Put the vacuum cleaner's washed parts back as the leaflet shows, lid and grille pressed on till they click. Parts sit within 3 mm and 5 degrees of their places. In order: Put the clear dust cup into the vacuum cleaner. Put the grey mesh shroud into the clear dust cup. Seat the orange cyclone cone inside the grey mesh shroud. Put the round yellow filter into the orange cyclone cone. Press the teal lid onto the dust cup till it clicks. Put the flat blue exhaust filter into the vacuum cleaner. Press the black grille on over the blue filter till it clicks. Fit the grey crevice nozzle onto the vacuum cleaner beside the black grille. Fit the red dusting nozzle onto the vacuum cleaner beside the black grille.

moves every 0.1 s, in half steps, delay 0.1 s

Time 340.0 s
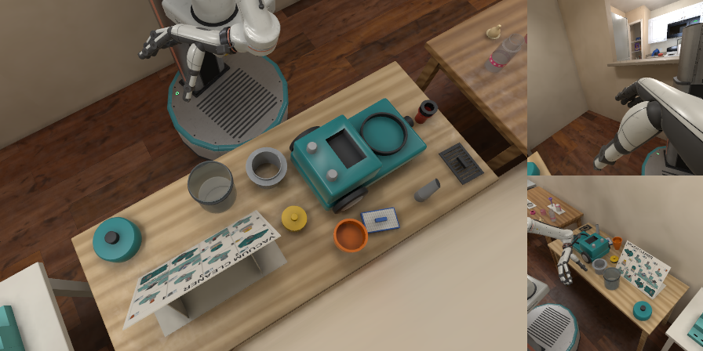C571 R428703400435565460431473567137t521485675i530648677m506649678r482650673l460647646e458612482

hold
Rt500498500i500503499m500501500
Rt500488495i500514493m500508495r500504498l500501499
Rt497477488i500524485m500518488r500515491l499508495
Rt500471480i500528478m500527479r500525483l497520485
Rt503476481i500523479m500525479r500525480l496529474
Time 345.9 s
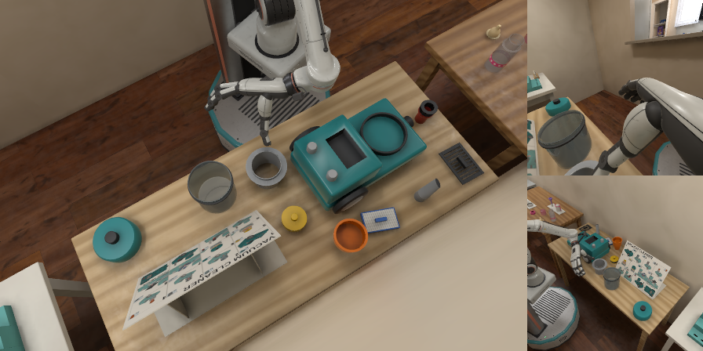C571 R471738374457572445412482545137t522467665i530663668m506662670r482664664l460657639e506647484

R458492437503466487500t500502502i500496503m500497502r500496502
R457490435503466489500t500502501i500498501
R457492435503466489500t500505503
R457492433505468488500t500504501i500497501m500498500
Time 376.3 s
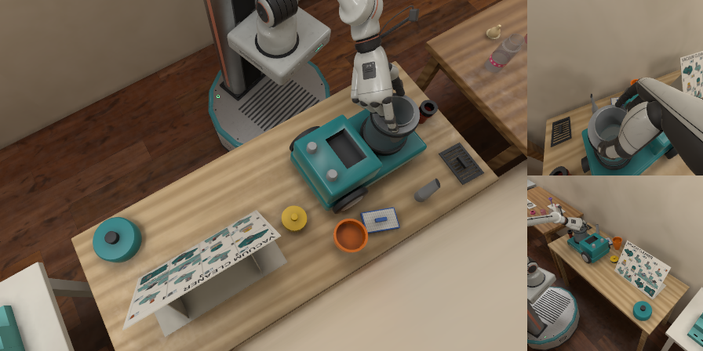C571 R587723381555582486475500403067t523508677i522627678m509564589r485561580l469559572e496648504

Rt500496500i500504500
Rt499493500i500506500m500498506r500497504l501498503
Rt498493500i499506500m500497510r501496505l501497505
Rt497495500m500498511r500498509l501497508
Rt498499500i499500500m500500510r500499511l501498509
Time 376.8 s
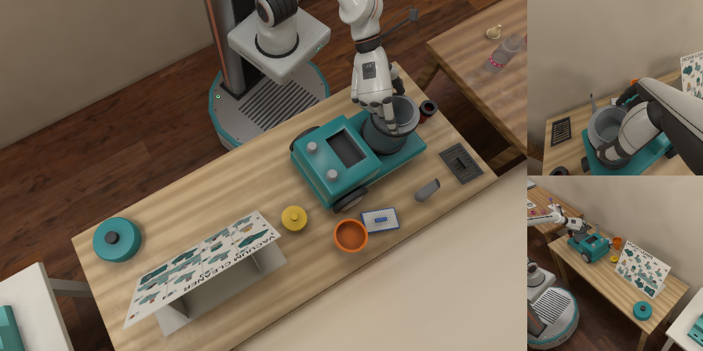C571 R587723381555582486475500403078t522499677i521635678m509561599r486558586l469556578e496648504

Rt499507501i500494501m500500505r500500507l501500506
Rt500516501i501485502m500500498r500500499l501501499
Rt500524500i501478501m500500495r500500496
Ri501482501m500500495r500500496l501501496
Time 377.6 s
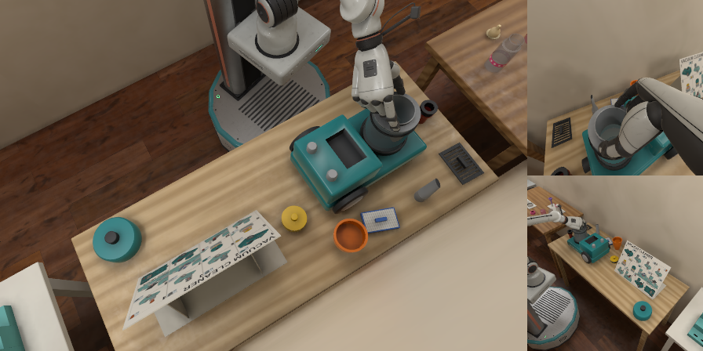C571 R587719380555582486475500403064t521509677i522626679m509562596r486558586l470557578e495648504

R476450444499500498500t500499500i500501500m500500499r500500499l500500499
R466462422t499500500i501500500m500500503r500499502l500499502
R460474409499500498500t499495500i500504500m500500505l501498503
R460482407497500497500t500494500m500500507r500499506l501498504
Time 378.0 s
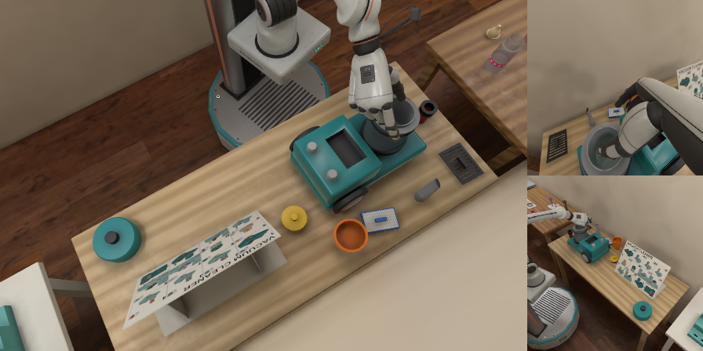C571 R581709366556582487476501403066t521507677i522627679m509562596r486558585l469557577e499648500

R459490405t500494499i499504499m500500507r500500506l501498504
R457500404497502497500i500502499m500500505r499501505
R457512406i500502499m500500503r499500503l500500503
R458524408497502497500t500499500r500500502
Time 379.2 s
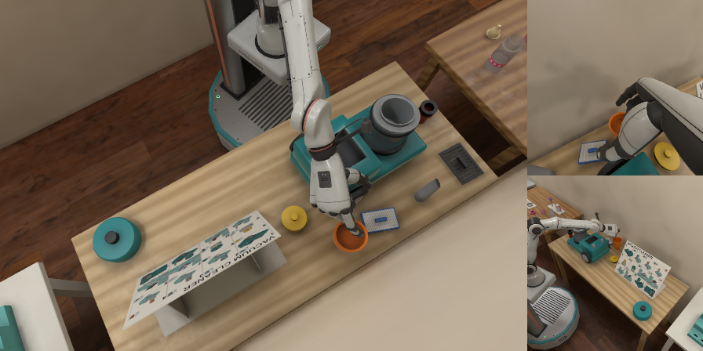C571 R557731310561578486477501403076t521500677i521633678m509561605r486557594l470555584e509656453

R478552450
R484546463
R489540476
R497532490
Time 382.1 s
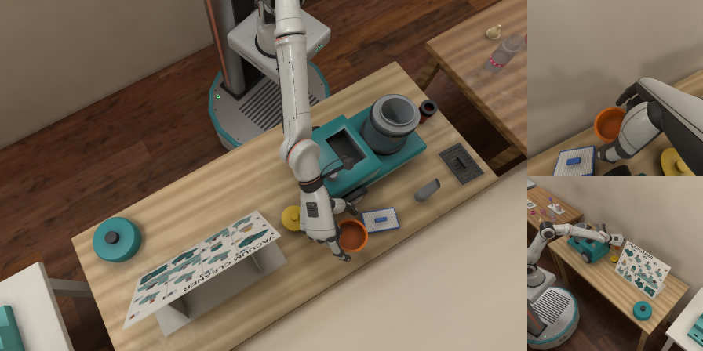C571 R553753299562577485475501403076t521500677i521633678m509561605r486557594l470555584e508666437

Rt500503500i500497500
Rt500505500i500495500
Rt500505500i500495500
Rt500505500i500494500
Rt500505500i500494500
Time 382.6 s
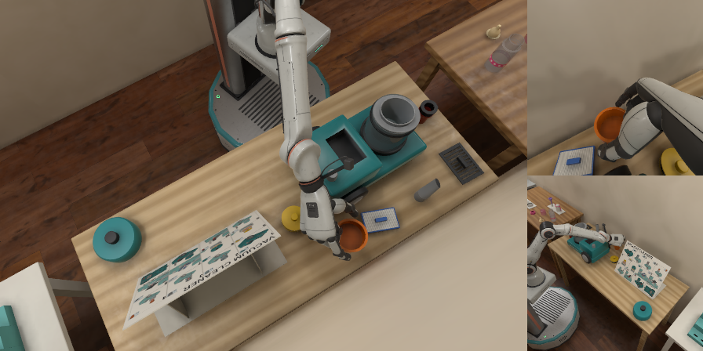C571 R553754299562577485475501403070t521504677i521628678m509561605r486557594l470555584e508666437

Rt500505500i500494500
Rt500504500i500494500
Rt500502500i500497500
Rt500509500i500491500m500500498r500500497l501501498
Rt501516500i501484500m500500495r500500496l501501496
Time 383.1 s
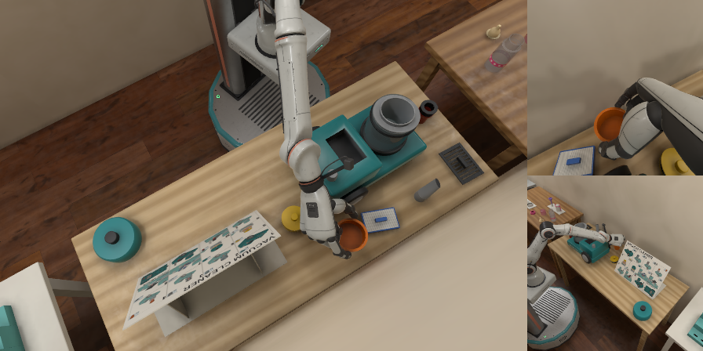C571 R553754299562577485475501403062t521508677i521622678m509561605r486557594l470555584e508666437

Rt501518500i501482500r500500496
Rt501520499i502481499m500500495r500500496l501501496
Ri501481499m500500496r500500496l501501497
Rm500500496r500501496l501501497
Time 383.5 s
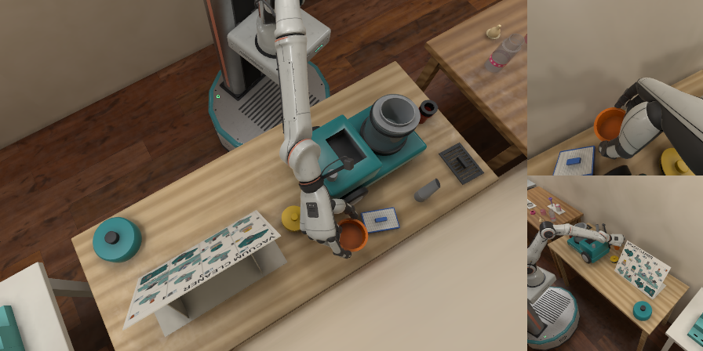C571 R553754299562577485475501403060t521510677i521620678m509562599r486557589l470556580e508666437

Rm500500496r500501496l500501497
R499494502m500500496r500501496l500501497
R499476502t500519499m500500496r499501496l500501497
R501452504m500501496r499501497l500501497
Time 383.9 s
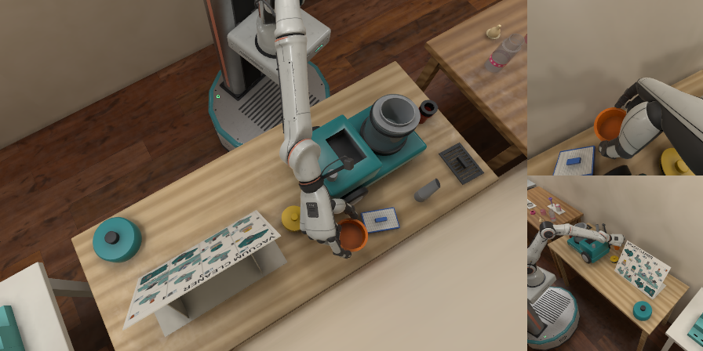C571 R553753299562577485475501403060t522510677i521620678m509562593r486558583l470558575e508666437

R503428510498496501500
R504414515498494501500m500502498r500502498l500501499
R509406526500494500500
R515402539500492500500
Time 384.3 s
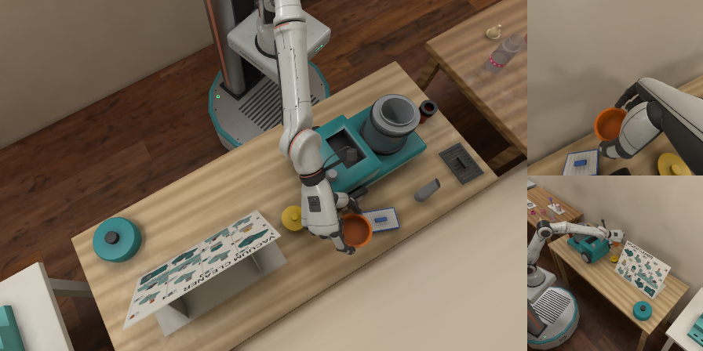C571 R554740300563576485477500403061t521510677i521620678m509563590r486559580l469559572e508663442

R520404549501490502500
R524406558501490502500
R526412563502490499500
R527418567502488499500
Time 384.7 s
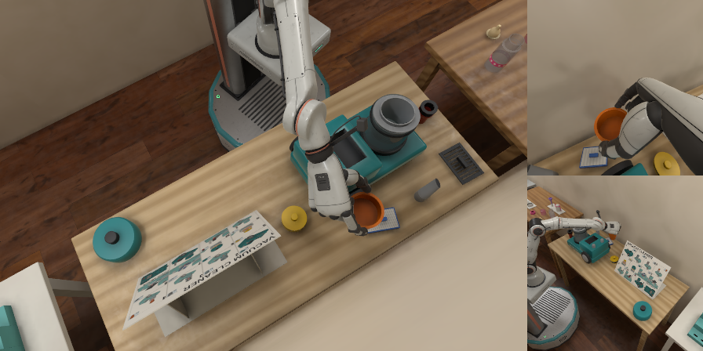C571 R558719310563577489483499401061t521510677i521620678m509564589r486560580l469559572e508656453

R527420569500488500500
R530420571500488500500
R530424572502488499500
R532430578502488499500
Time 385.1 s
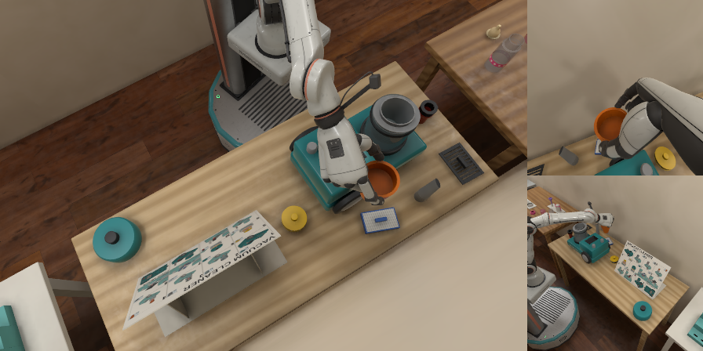C571 R565700327564577494491499400061t521510677i521620678m509564589r486560580l469559572e507650469

R534438584502488499500
R537446587502488499500
R538458591502488499500
R541468596502488499500
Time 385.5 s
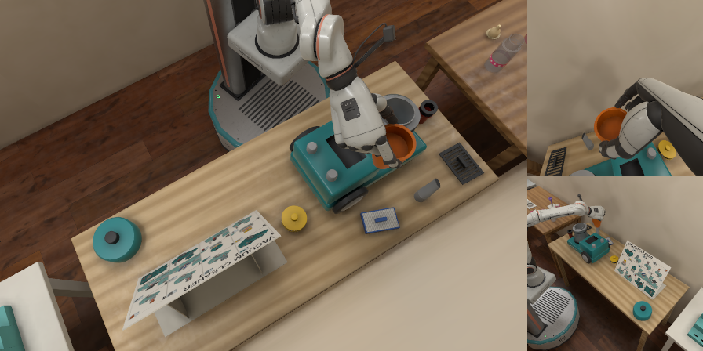C571 R572687345564577499498500400061t521510677i521620678m509564589r486560580l469559572e506648483

R542478600500488500500
R542486600502488499500
R538494591502490499500
R536500584502492499500
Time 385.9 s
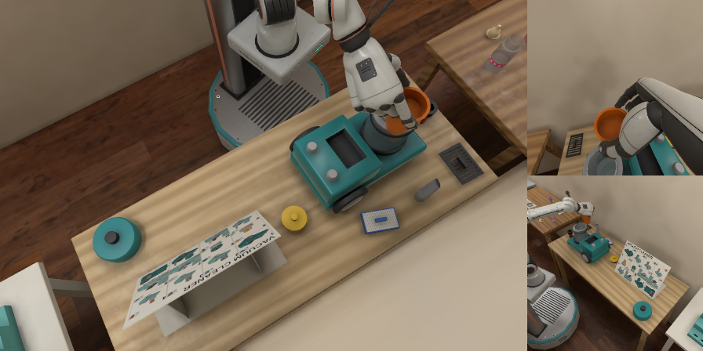C571 R581683367564577503505499400061t521510677i521620678m509564589r486560580l469559572e502647498

R527520567502492501500
R520540550502492501500
R512558528
R502566508
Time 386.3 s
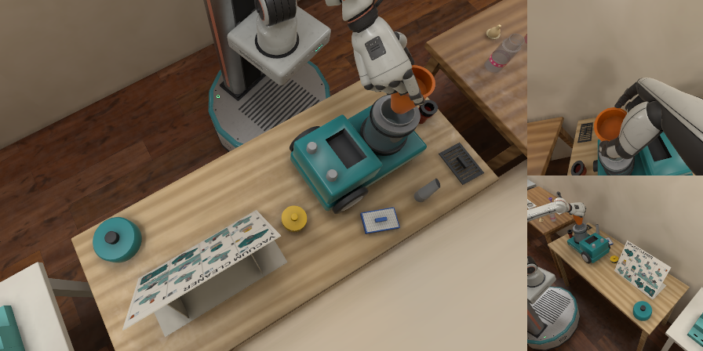C571 R586687380564577506509500400061t521510677i521620678m509564589r486560580l469559572e499648504

R499562498
R499552498
R498538501
R498526501
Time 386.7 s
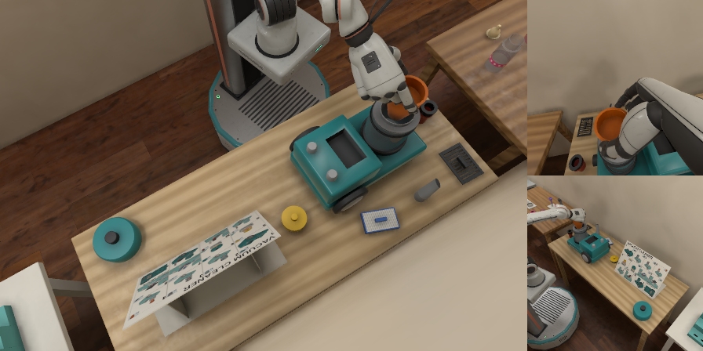C571 R587701381564577507510500401061t521510677i521620678m509564589r486560580l469559572e499648504

R498514501
hold
hold
hold
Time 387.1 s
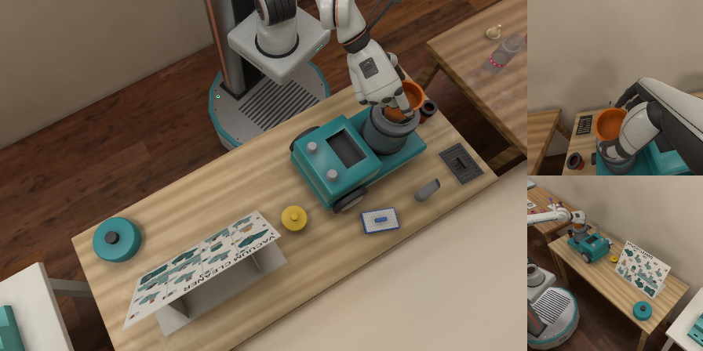C571 R586704381564577507510500401061t521510677i521620678m509564589r486560580l469559572e499648504

hold
hold
hold
R499500498
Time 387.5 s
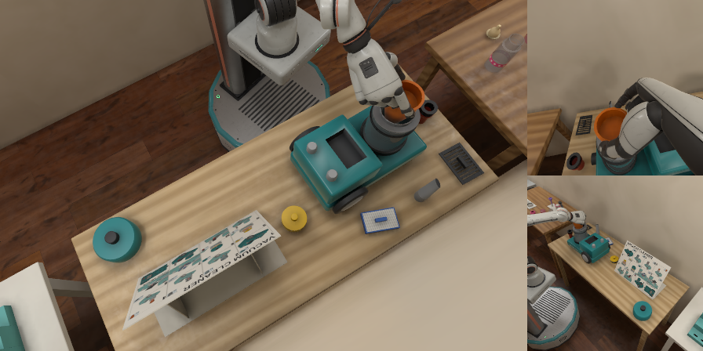C571 R586704381564577507510500401061t521510677i521620678m509564589r486560580l469559572e499648504

hold
hold
Rt499519499i502481499r499501499
hold
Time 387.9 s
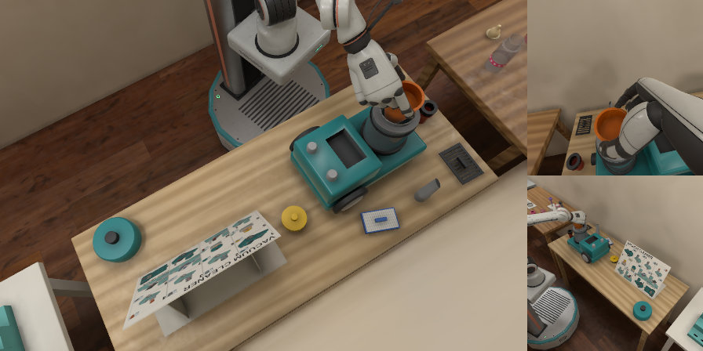C571 R586704380564577507510500401061t521510677i521620678m509564589r486560580l469559572e499648504

hold
hold
hold
Rt502519499
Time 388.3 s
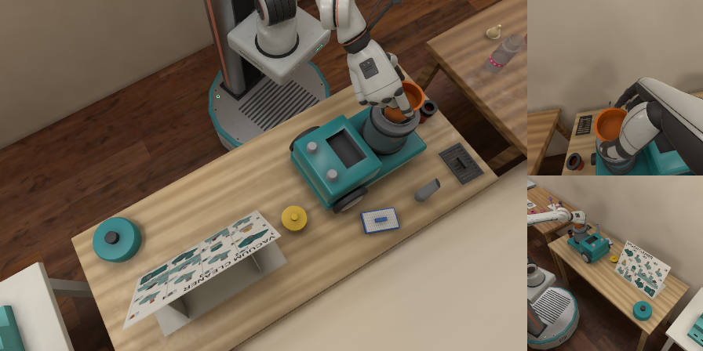C571 R586704380564577507510500401061t519510676i522621678m509564589r485561579l469560572e499648504

hold
R501502496513500501500
R501504489527500501500
R501510487521500500500
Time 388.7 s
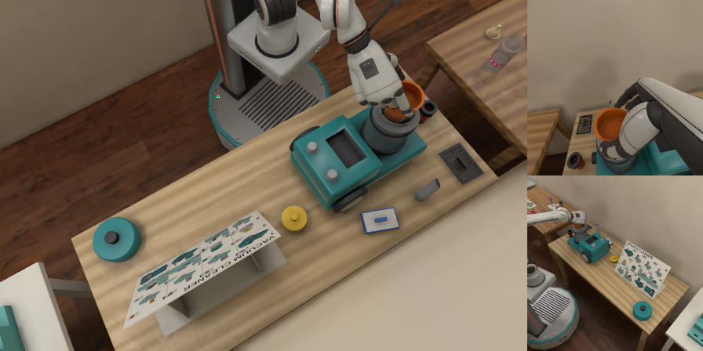C571 R587705380564576512510507401061t520510676i522620678m509564589r485561579l469560572e501647499

R499516496508500500500
R499518502
R498520501
R500520500
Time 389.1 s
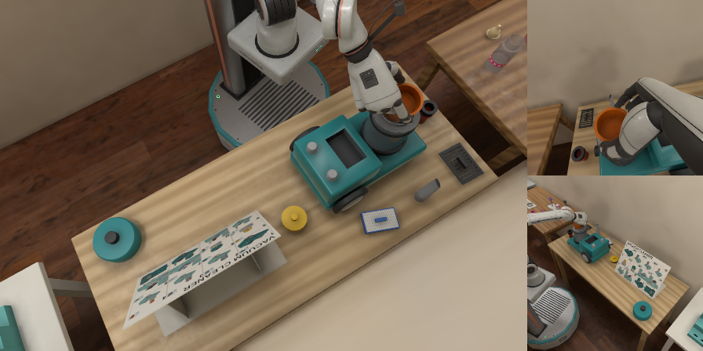C571 R587708379563575517510514402061t520510676i522621678m509564589r485561579l469560572e502647497

R499520502
R499516502
R500510500
R499506498
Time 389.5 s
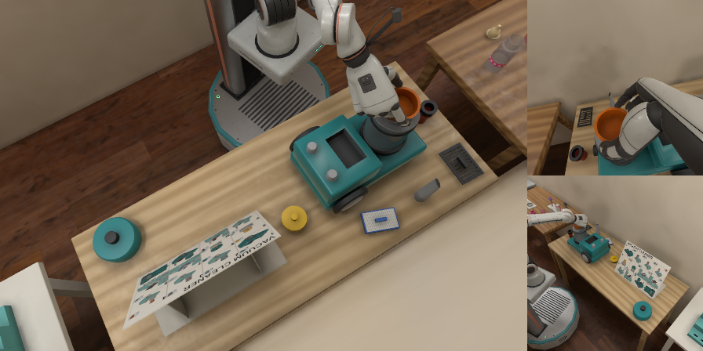C571 R587712379564575517510514401061t520510676i522621678m509564589r485561579l469560572e502647497

R501502496
R501502496t502519500
R499502498
R499504502494500500500
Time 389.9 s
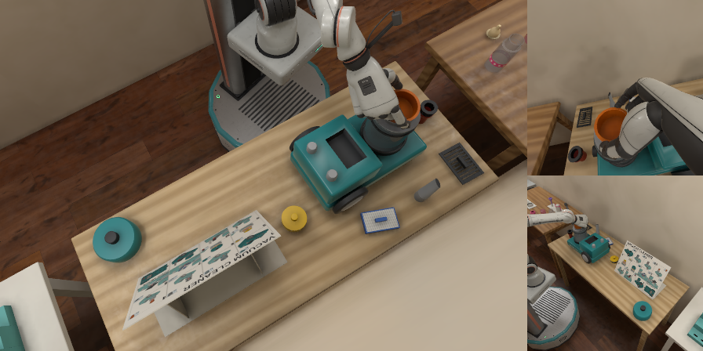C571 R587713378563575517510514402061t521509677i522620678m509564589r485561579l469560572e503647496

R499506504489500499500
R498506509487500499500
R498510509487500499500
R498514509489500499500
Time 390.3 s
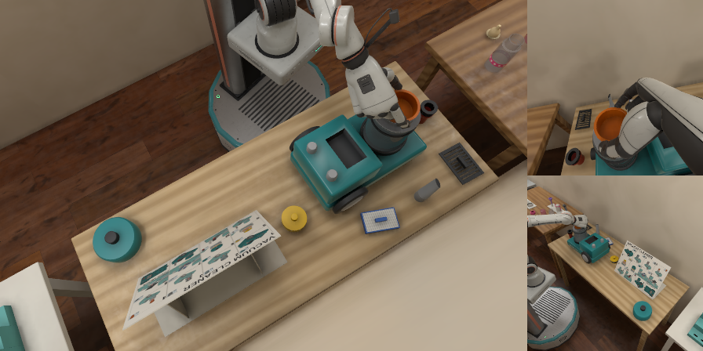C571 R587714379564576512510508401061t522510677i522620678m509564589r485561579l469560572e501647499

R498518507494502500500
R499520504
R499520502498500501500
R498516501
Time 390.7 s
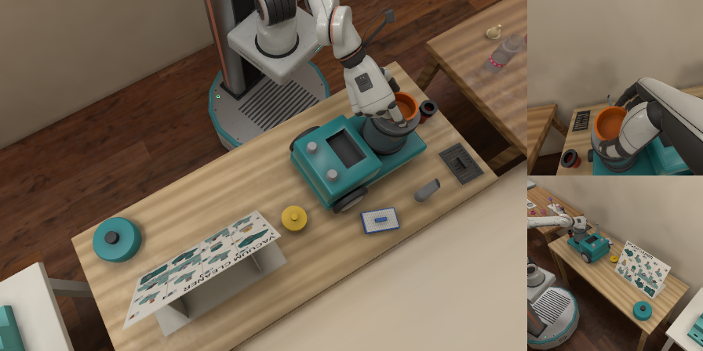C571 R587718380564576508510502400060t521511677i522619678m509564589r485561579l469560572e500648501

R498516501
R501520502
R501522502
R501520502504500501500
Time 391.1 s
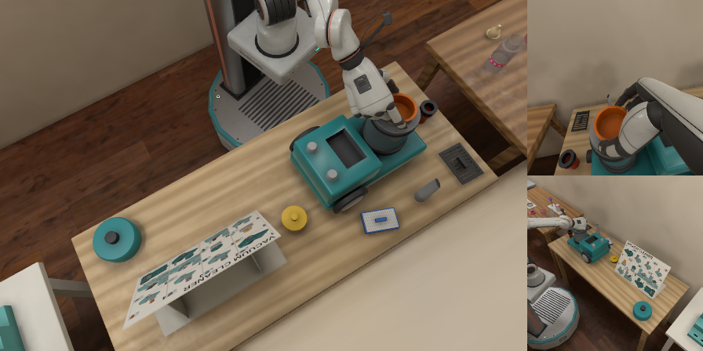C571 R586719380565576506510500400060t523510677i523619678m509564589r485561579l469560572e500647501

hold
hold
R501508504
R501496504
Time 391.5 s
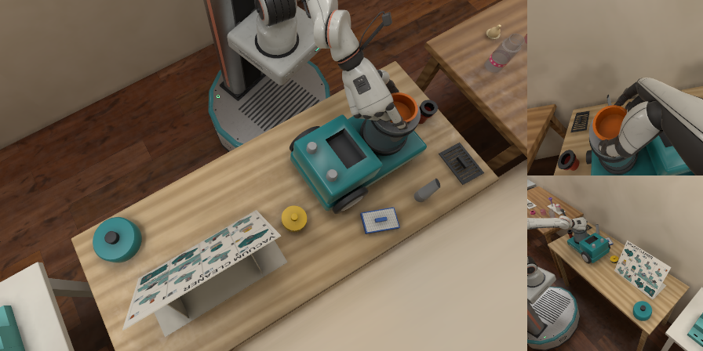C571 R586720379565576506510499400059t522511677i524619678m509564589r485561579l469560572e500648501

R501488502
R500478500
R498474501
R498474501
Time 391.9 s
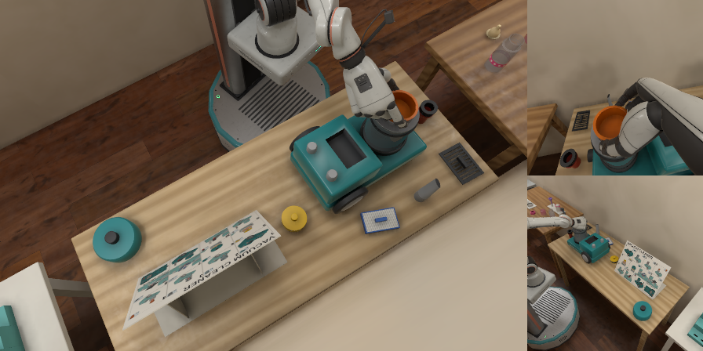C571 R586717380564576507510502400057t521513677i522618678m509564589r485561579l469560572e500648502

R500474500
R500476500
R498486501
hold
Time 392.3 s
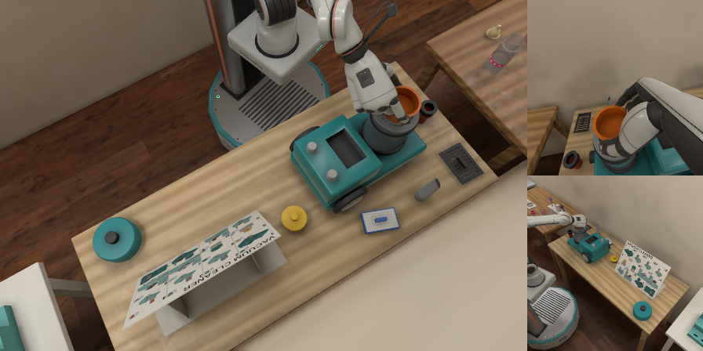C571 R586712380564576508510502400057t521513677i522618678m509564589r485561579l469560572e500648502

R500498500
hold
hold
hold
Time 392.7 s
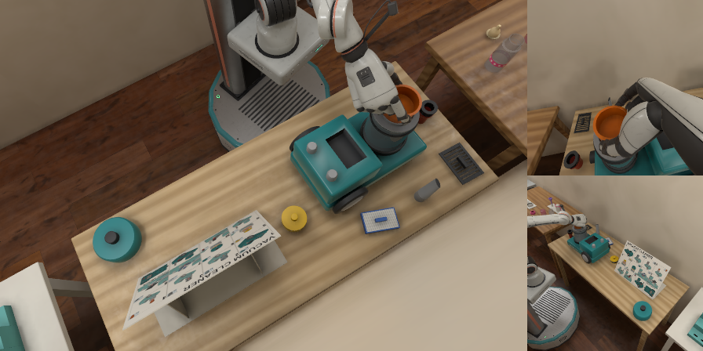C571 R586712380564576508510502400057t521513677i522618678m509564589r485561579l469560572e500648502

hold
hold
hold
R496502499512500497500
R495506497523500494500
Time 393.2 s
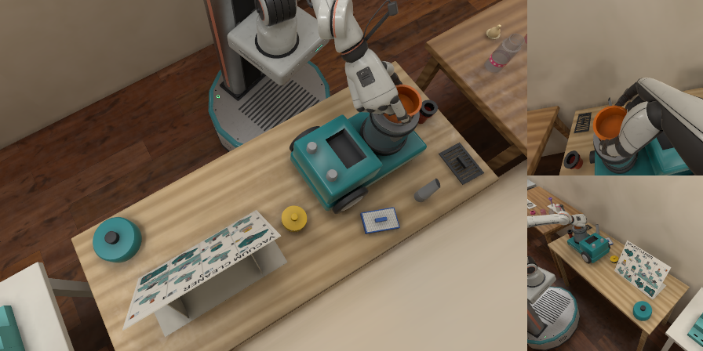C571 R586712380564576509510503401057t521513677i522618678m509564589r485561579l469560572e500648501

R497510497517500495500
R498512499
R498510501
R498510501
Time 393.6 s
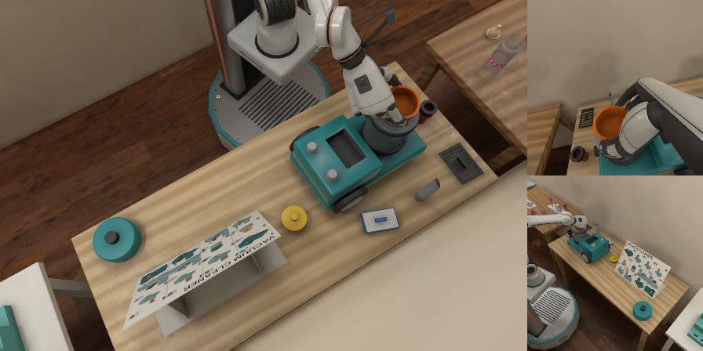C571 R586714380566573516510513401057t521513677i522618678m509564589r485561579l469560572e502647498

R499506498
R501500496
R501500496
R499502498
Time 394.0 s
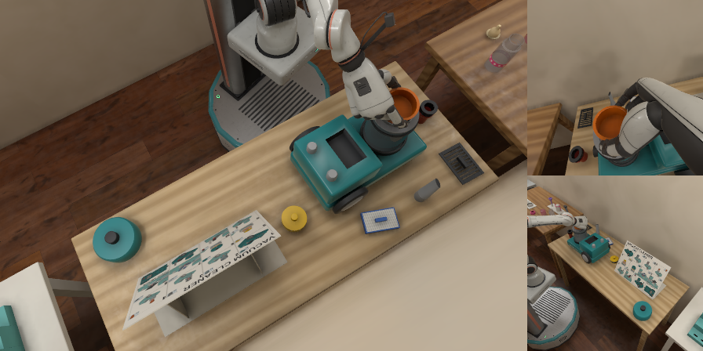C571 R586715379566573516510513401057t521513677i522618678m509564589r485561579l469560572e502647497

R499504502496500499500
R497504505489500499500
R498506509485500500500
R498508509487500499500
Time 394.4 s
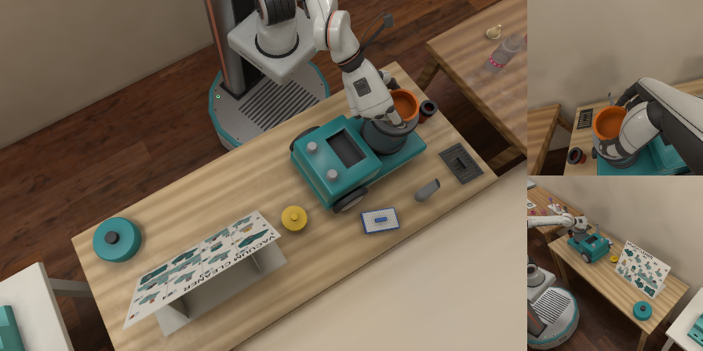C571 R586716379567573513510509401057t521513677i522618678m509564589r485561579l469560572e502647499

R498510507491500498500
R497514505494500500500
R499514502
R498514501
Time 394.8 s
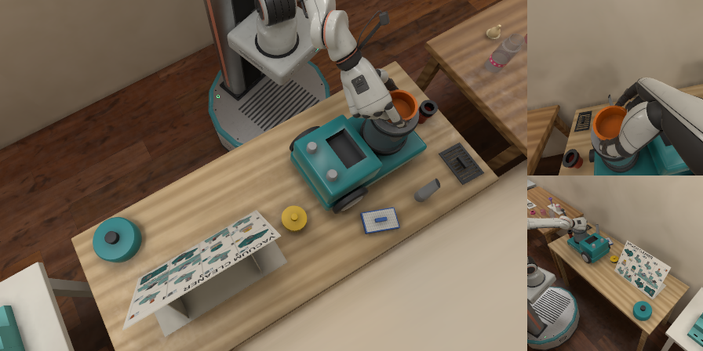C571 R586719380567574508510501401057t521513677i522618678m509564589r485561579l469560572e500648502

R498510501
R500508500
hold
R499504502500500500500
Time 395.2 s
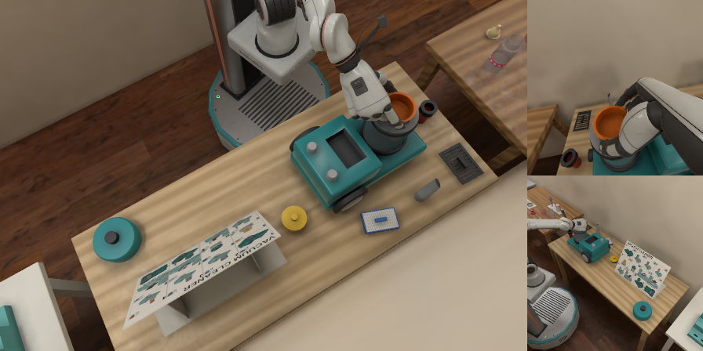C571 R586721380567574508510501401057t522513677i522618678m509564589r485561579l469560572e501647501

hold
R500504500
R500498500500500500500
hold
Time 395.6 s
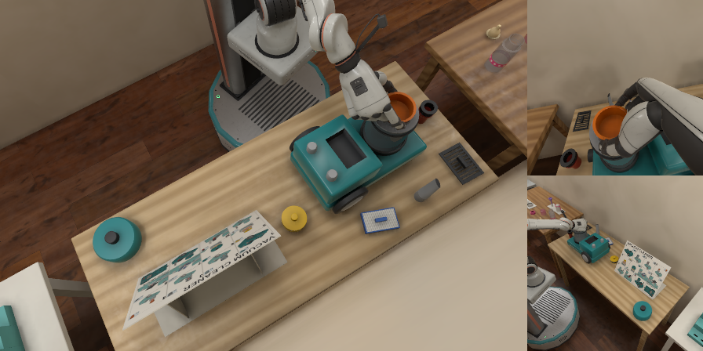C571 R586721380567574507510501401057t522513677i522618678m509564589r485561579l469560572e501648501

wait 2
Rt500514499i500487499
Rt500506500i500494500
Rt500499500i501500500
Rt500499500i500501500
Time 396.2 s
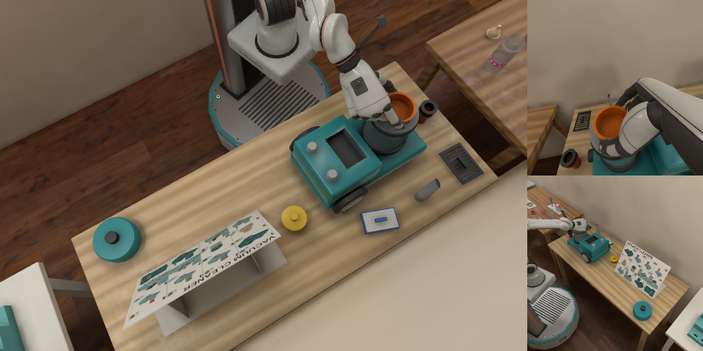C571 R586721380567574507510500401059t522511677i522619678m509564589r485561579l469560572e501648501

Rt500499500i500501500
R498500501t500498500i500502500r501500500l499500500
Rt500496500i500504500m500500501r501500501l499500501
Rt500489500i500512500m500499507r501499502l500499502
Rt500488500i500513500m500497510r500497509l501497507
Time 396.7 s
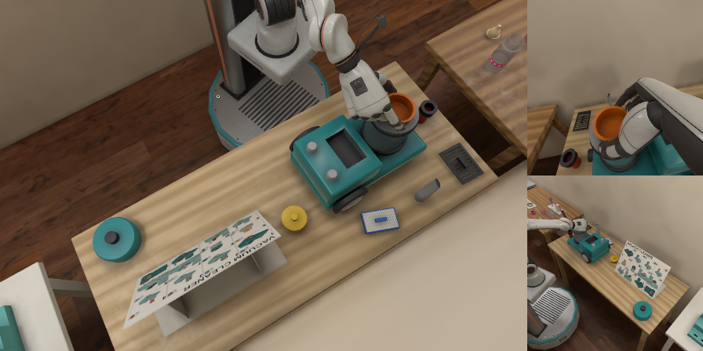C571 R586721380567574507510501401064t522508677i522622678m509564589r486561580l468559572e501648501

Rt500495500i500506500m500498511r499498506l502497509
R500498500t500502500i500499500m500500508l501499505
R500484500m500501505r500498505l501500502
R498466501t499502500l501500502
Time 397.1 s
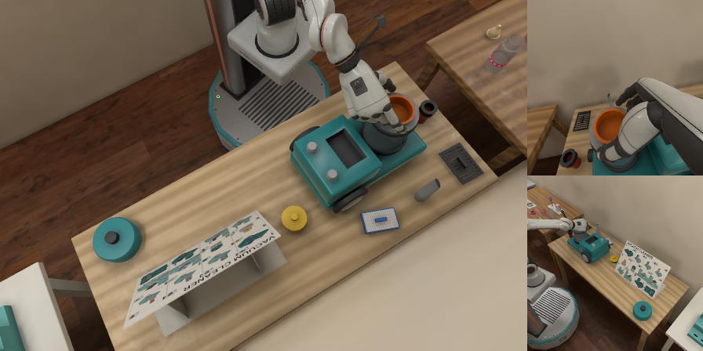C571 R586721380567574507510500401076t522500677i522632678m509561602r486558587l469556581e501648501

R484454486500494506500m500500502r500499504
R465452464497488513500t499500500i500498500r500501503l501499503
R447464444497482519500t500505500i500492500
R436476433496476524500t500510500i499487500
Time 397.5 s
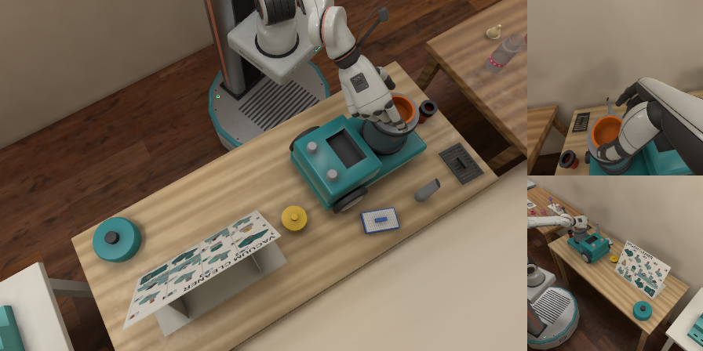C571 R582712377563577509514500401074t521501677i522631678m509562605r486557592l470556583e501647500

R433484429495476526500t500510500i499488500
R434490433492476525500t500509499i500488495
R437494437490476525500t500509500i501488488
R439498438489476526500t500508498i502488481
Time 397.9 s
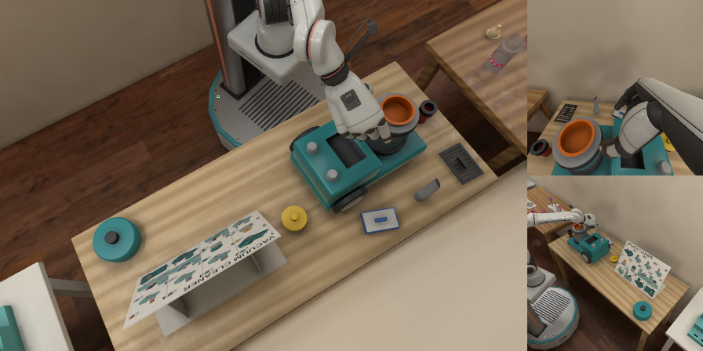C571 R567709362545588516532501405054t521513677i521614677m509562606r486557594l470555584e505647484

R442502441488476524500t500509492i502489485
R445506445487476522500t501511483i502491492
R446510447486476523500t500507486i500497498
R446514447486476523500t500504489i500498500
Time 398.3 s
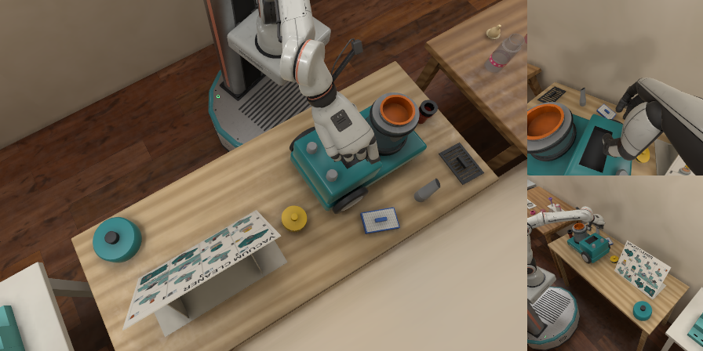C571 R553710349525596515549500413032t522526668i524598657m509562606r486557594l470555584e506650469

R449516452486476523500t501504493i500499500
R447520450483476521500
R450524454481476520500t501504498
R448528454481476520500
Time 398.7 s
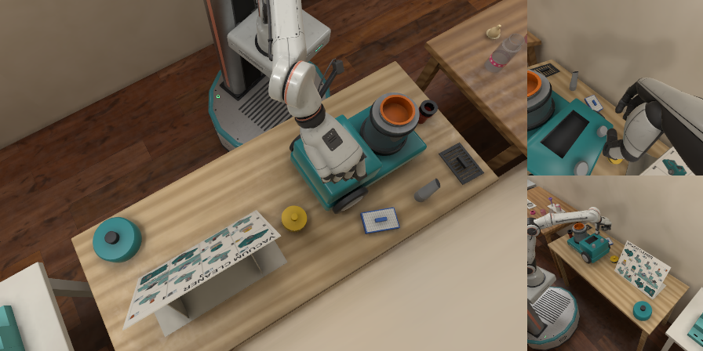C571 R540714336507600507565501424025t523532655i524596657m509562606r486557594l470555584e505654458

R448530456480478518500t500503500
R451534458478478517500t500503499i500498499
R451542460478476517500t500501500i500499500
R452550463478476517500t501502499i501498499m500500499
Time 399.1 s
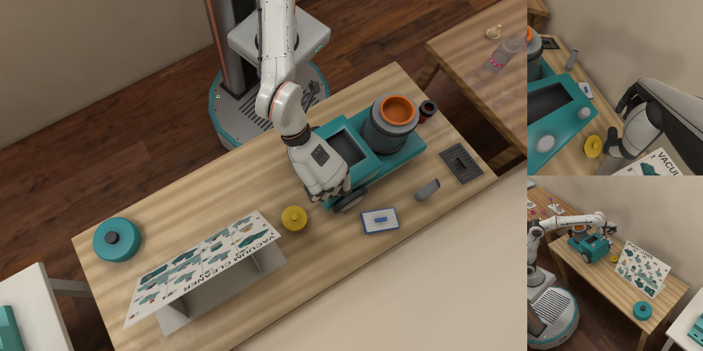C571 R528721325493599491578500437021t523536654i524595656m509562606r486557594l470555584e503657451

R458560468477476515500t501501500i500501500m499500500
R463568473475476513500i500501500
R471580479475476513500t500500501
R477588486474478511500
